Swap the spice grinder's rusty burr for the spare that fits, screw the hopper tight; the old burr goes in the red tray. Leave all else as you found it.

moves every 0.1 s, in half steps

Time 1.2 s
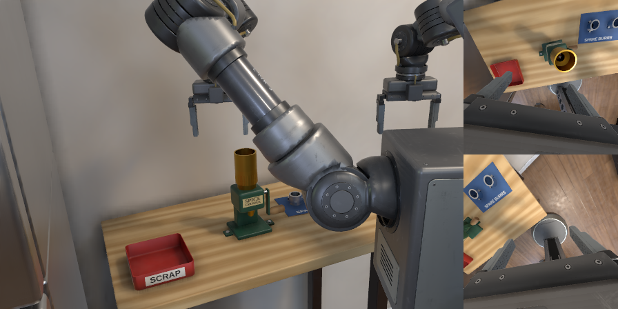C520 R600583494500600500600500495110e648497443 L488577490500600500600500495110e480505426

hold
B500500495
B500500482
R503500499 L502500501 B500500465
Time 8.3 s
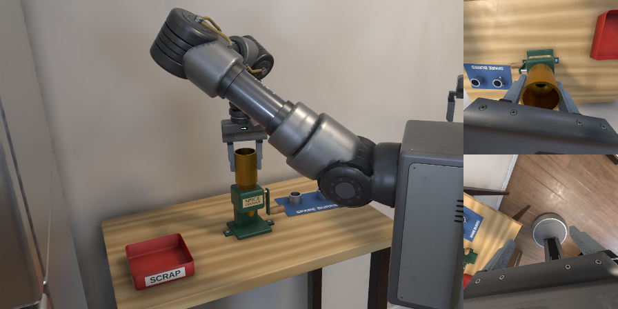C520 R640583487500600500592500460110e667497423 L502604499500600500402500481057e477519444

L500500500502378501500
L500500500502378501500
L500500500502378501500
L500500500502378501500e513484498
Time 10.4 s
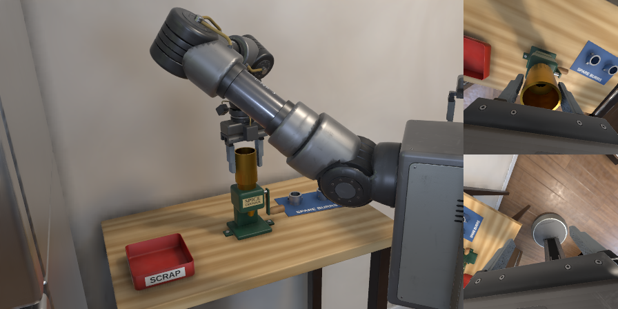C520 R640583487500600500592500460110e667497423 L502604499500600500589500546067e477518444

hold
hold
hold
L500500500500534500500
L500500500500572500500
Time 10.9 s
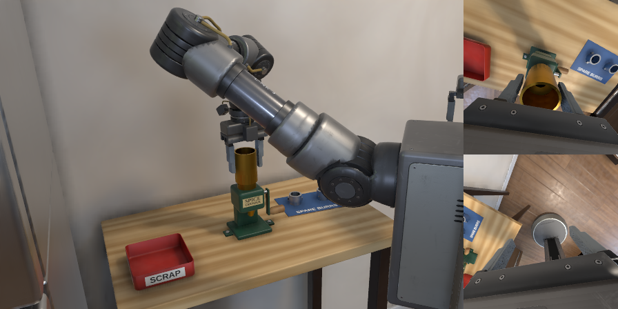C520 R640583487500600500592500460110e667497423 L502604499500600500592500539067e477518444

L500500500500602500500
L501498498500618500500
L501498498500626500500e511486497
L501500498500626500500
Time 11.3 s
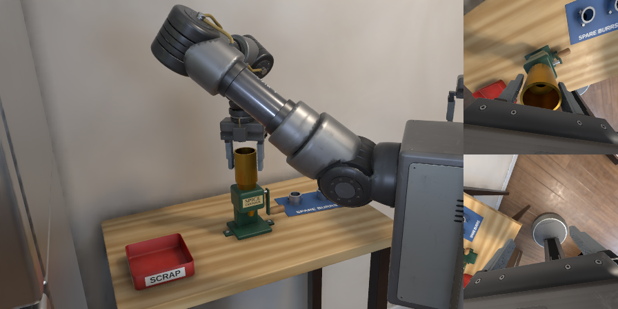C520 R640583487500600500592500460110e667497423 L502604499500600500593500462067e478516443

L500500500500626500500
L500500500500628500500
L500500500500626500500
L500500500500628500500
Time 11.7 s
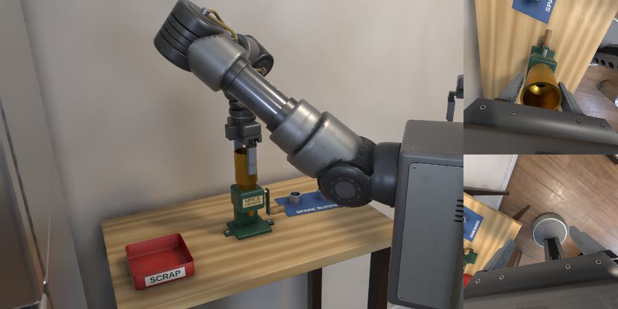C520 R640583487500600500592500460110e667497423 L502604499500600500528500404067e479515443

L500498500500626500500
L500498500502626501500e512486496
L501500498502626501500
L501500498500626500500
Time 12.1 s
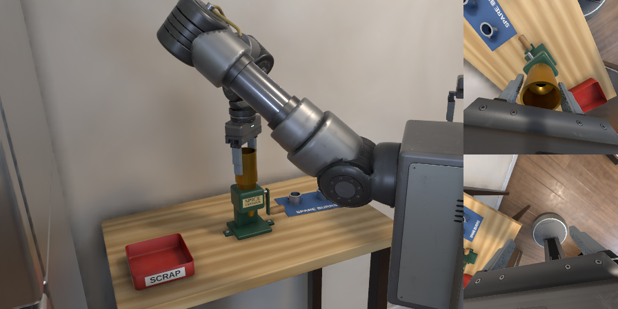C520 R640583487500600500592500460110e667497423 L502604499500600500443500418067e481512443

L500500500500628500500
L500500500500628500500e493508503
L500500500500626500500
L500500500500628500500
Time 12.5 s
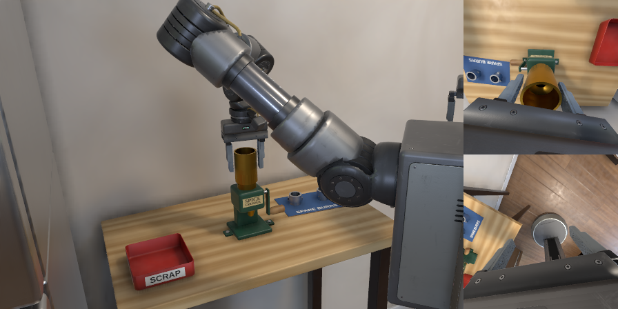C520 R640583487500600500592500460110e667497423 L502604499500600500400500493067e481513443

L500498500500628500500
L503498499500624500500
L501498498500612500500
L500500500500592500486
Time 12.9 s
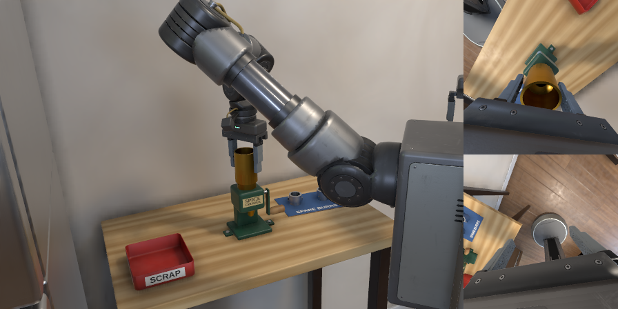C520 R640583487500600500592500460110e667497423 L502604499500600500430500571067e482512443

L500500500500556500500
hold
hold
L500500500500494500500
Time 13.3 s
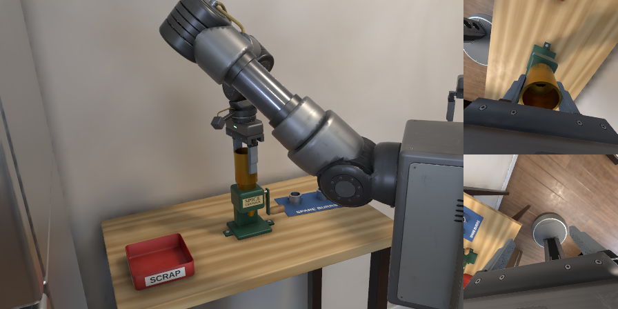C520 R640583487500600500592500460110e667497423 L502604499500600500449500586057e482511443

L500500500500464500494
L500500500500430500500
L500500500500400500500
L500500500500384500500
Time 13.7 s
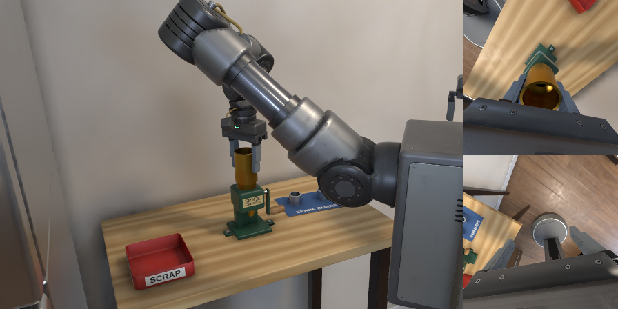C520 R640583487500600500592500460110e667497423 L502604499500600500418500558057e482512443

L500500500500374500500
L500500500500374500500
L500500500500374500500
L500500500500372500500
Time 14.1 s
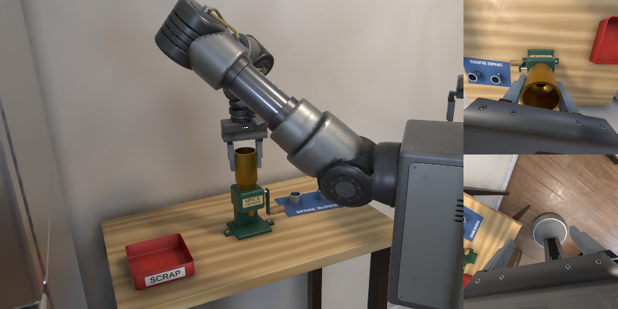C520 R640583487500600500592500460110e667497423 L502604499500600500404500473057e480514443

L500500500500372500500
L500500500500374500500
L500500500500374500500
L500500500500374500500
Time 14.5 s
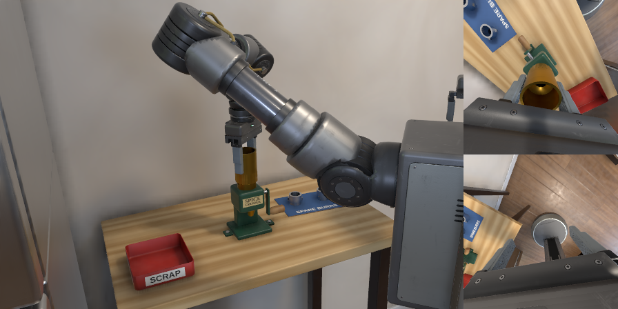C520 R640583487500600500592500460110e667497423 L502604499500600500461500408057e478516443

L500500500500374500500
L500500500500374500500e499504502
L502500501500372500500
L502500501500372500500
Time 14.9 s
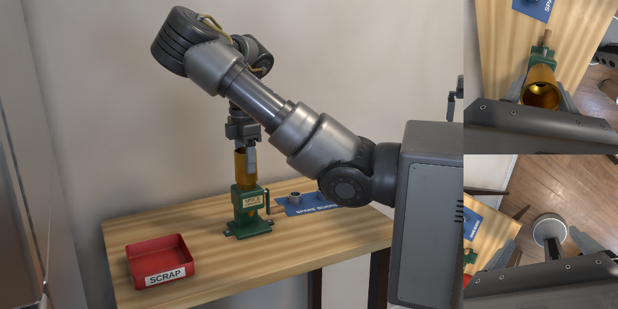C520 R640583487500600500592500460110e667497423 L502604499500600500537500407057e477518443

L502500501500374500500
L500500500500374500500
L500500500500374500500
L500500500500376500500e506492499
